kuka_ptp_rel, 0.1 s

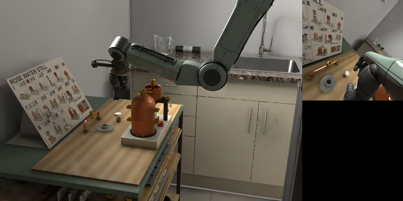R joints 1 16 92 -35 -91 62, 628 -126 1013, 1 -3 -100, 35 -94 3, 30, tips 22 24 129, 21 92 135, 8 53 89, -13 49 80. Torso joints 838. Base. Camera 137 1228 1504, 23 -91 -33, -97 -25 1

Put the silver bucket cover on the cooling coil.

PTP_REL {A1 -0.80, A2 2.18, A3 -6.12, A4 -0.87, A5 1.18, A6 4.67}
GRIP(24.7)
SET_index({index_x -2.0, index_y 6.1, index_z 7.7})
SET_ring({ring_x 0.0, ring_y 0.0, ring_z -1.1})
